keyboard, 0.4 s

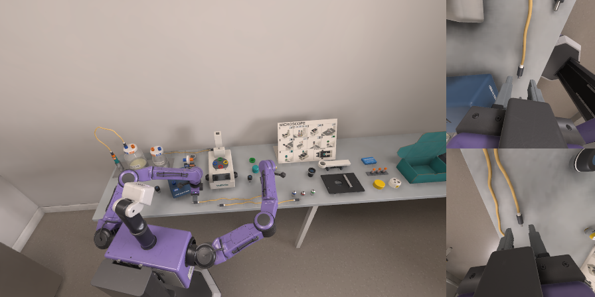R 220 1111 804, 14 99 1, -7 0 100, 34. L -240 1112 766, -14 99 -1, 8 0 -100, 34. Base. Camera 1185, -4 68 73, 100 6 0

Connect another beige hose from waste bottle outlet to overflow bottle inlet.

R> f44 w1 q1 L> a1 f44
